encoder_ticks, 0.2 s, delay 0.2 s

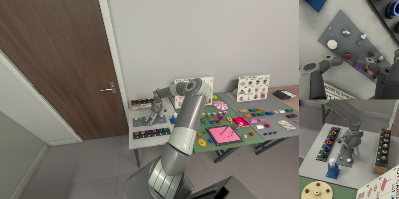R joints 67 54 46 99 -62 59 -122, 527 -299 30, -1 5 -100, -28 96 5, 31, tips 0 -28 158, 30 124 157, 0 26 160, -30 121 160. Torso joints 749. Camera 11 111 826, 64 -41 -66, -54 -84 0
2812,2660,2574,3178,1341,2719,659,31,0,-28,158,30,124,157,0,26,160,-30,121,160,749

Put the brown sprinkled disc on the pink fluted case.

2807,2670,2566,3176,1336,2709,665,21,0,-24,157,30,124,158,0,19,160,-30,125,157,749
